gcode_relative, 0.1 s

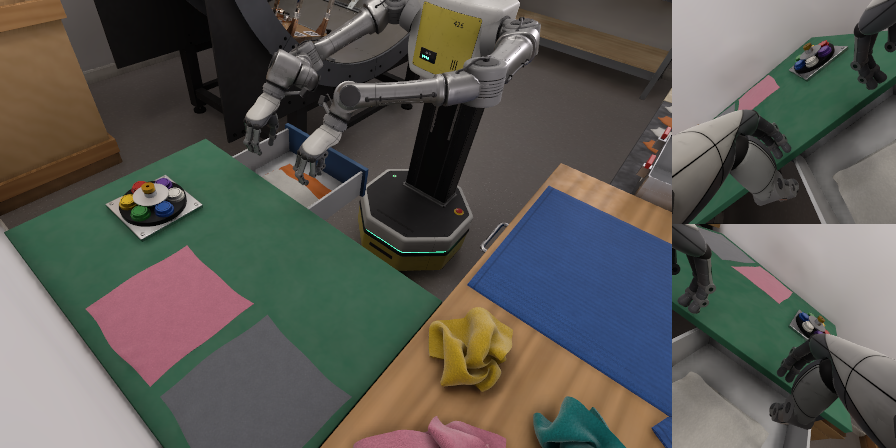R 794 -178 882, 1 0 -100, 100 2 1, 40, tips 14 23 134, 26 79 135, 7 79 135, -11 43 71. L 794 18 883, 2 0 -100, -100 5 -2, 40, tips 14 -23 134, 26 -79 135, 7 -78 135, -11 -43 71. Base. Camera 1436 623 1593, -55 -43 -71, -66 75 6

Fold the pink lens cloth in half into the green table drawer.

T1 G91 G1 X8.5 Y13.0 Z3.4 A0.0 B0.0 C0.0 S40.4
T2 G91 G1 X7.5 Y12.3 Z4.5 A0.0 B0.0 C0.0 S40.2
